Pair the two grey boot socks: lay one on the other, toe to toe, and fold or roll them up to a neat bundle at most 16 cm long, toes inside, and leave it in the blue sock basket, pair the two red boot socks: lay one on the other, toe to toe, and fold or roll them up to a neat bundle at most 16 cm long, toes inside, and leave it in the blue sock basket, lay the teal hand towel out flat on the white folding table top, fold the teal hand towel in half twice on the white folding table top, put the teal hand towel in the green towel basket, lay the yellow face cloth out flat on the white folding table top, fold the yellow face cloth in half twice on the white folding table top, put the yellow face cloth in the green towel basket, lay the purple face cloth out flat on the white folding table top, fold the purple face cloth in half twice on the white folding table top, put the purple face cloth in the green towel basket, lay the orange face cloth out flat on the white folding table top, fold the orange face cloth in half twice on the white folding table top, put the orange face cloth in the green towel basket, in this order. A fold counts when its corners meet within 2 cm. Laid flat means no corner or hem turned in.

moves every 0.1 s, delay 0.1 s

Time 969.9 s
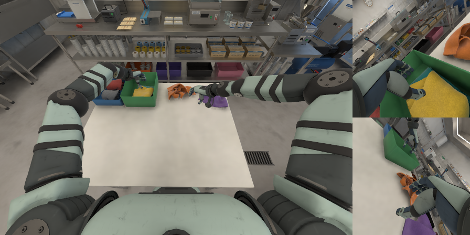C556 R524629371485598515432479570059t512504604i518575605m504576605r490576602e581547299 L441629405524597506482511402053t513493604i517428605m503428605r490428602e416569310 E500556

L503511498499498500500t500495500i500503500m500502500
L502511498499498500500t500503500i500501500m500501500
L502511498m499500500
L502511498500499500500i500499500m500499500
L502512498
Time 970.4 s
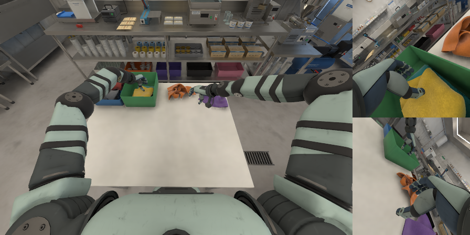C556 R524629371485598515432479570059t512504604i518575605m504576605r490576602e581547299 L442635405524597505485509402049t513491605i517430605m503430605r490429602e418572310 E500556

L502512497499499500500
L501510498
L500508498
L500506498
L500504498t499500500
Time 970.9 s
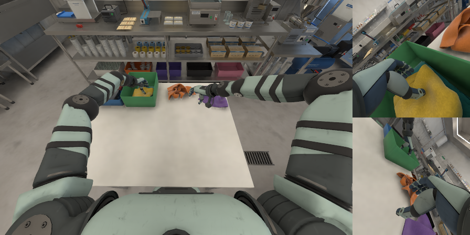C556 R524629371485598515432479570059t512504604i518575605m504576605r490576602e581547299 L443641405524597504486508401051t513492604i517429605m503429605r490429602e420575311 E500556

hold
hold
hold
Lt499499500
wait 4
L500500496499499500500t500496500i500503500m500503500r500503500
L500501495497499500500t500495500i500505500m500505500r500505500
L500501495497500500500t500495500r500505500
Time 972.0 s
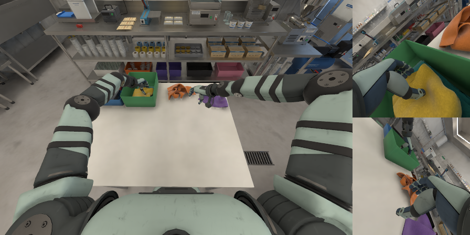C556 R524629371485598515432479570059t512504604i518575605m504576605r490576602e581547300 L443642405524597504486507401050t513492605i517430605m503429605r490429602e420576311 E500556

L501500496497500500500t500496500i500505500m500505500r500505500
L500500496497499500500t500496500i500505500m500505500r500505500
L500501495497500500500t500496500i500505500m500505500r500505500
L500501495498500500500t500496500i500506500m500505500r500505500
L500500495498500500500t500496500i500506500m500505500r500505500
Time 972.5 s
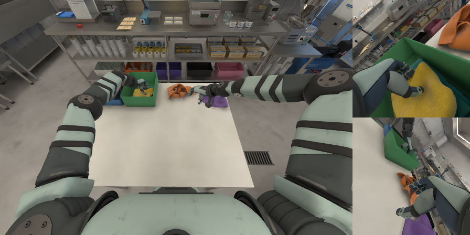C556 R524629371485598515432479570059t512504604i518575605m504576605r490576602e581547299 L443642403524597498487501401036t513486604i517438605m504437605r490437602e423576312 E500556

L499500495498500499500t500496500i500506500m500505500r500505500
L499500494498500499500t500496500i500506500m500505500r500505500
L500500494498500500500t500496500i500506500m500505500r500505500
L500499495498500500500t500496500i500506500m500505500r500506500
L500500495t500496500i500506500m500505500r500506500
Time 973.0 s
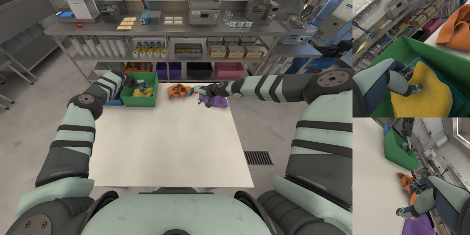C556 R524629371485598515432479570059t512504604i518575605m504576605r490576602e581547299 L442643402525597494487497401022t513480604i517446606m504445605r490444602e423576312 E500556

L500500495t500496500i500507500m500505500r500506500
L500499495t500496500i500507499m500505500r500506500
L500499495t500495500i500508499m500505500r500506500
L500500495t500495500i500508499m500506500r500506499
L499500495t500494500i500508499m500506500r500507499
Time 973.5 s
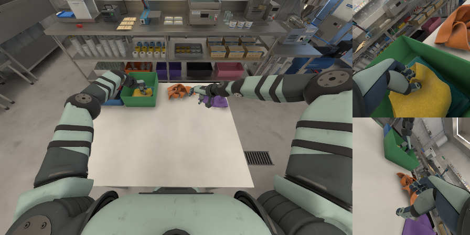C556 R524629371485598515432479570059t512504604i518575605m504576605r490576602e581547299 L442642400525597493487496401012t513476605i517453606m504451606r490452603e422575312 E500556

L499500495t499497499i500508497m500506499r500506499
Li500507498m500507499r500506500
L500500496i500501500m500507499r500505499
Lt500487497i499503499m500503498
Lt501479494i499507497m500503497
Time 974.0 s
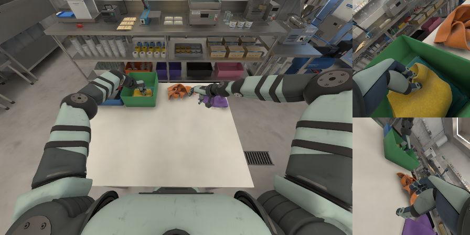C556 R524629371485598515432479570059t512504604i518575605m504576605r490576602e581547299 L442643399525597493487496401007t514477605i518459605m503458606r489459603e420574311 E500556

Lt501473491i499511495m501505496
hold
Lt501476491
Lt501475491i495511495m500508496
hold
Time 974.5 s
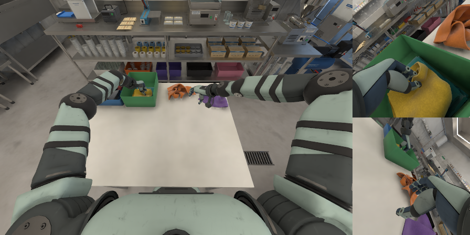C556 R524629371485598515432479570059t512504604i518575605m504576605r490576602e581547299 L442643399525597493487496401003t514474605i522460605m504457606r489459603e419574311 E500556

hold
Lt501474490
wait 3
L500497498
L500494498501500500500
L500489498503501500500e495500499
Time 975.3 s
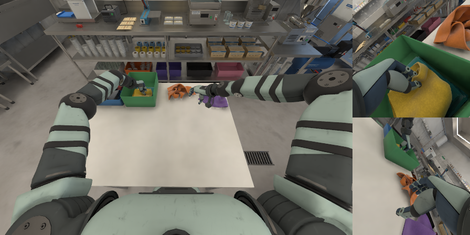C556 R524629371485598515432479570059t512504604i518575605m504576605r490576602e581547299 L442642399525597493487496401003t514474605i522460605m502458606r489459603e419574311 E500556

L499484498504501500500
L498480497504501501500
L498477498504501501500
L498476498504501500500
L498476498504501500500
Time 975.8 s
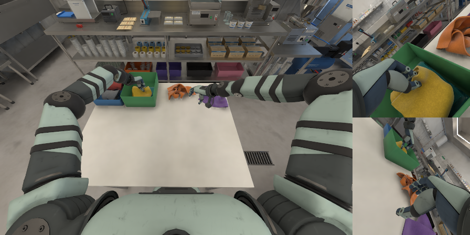C556 R524629371485598515432479570059t512504604i518575605m504576605r490576602e581547299 L441633399524597499485503401003t514474605i522460605m502458606r489460602e414570309 E500556

L497476499504501500500
L496477499503502500500
L495477499503502500500
L496477498504501500500
L496479498503501500500
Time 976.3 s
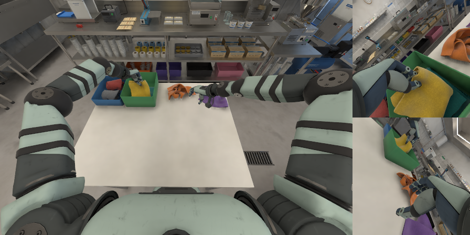C556 R524629371485598515432479570059t512504604i518575605m504576605r490576602e581547299 L439621399524597505483509402002t514473605i522459605m502458606r489460602e409563306 E500556

L496481499503501500500m502508496
L496487499
L498492499
L499496498
Lr501502500
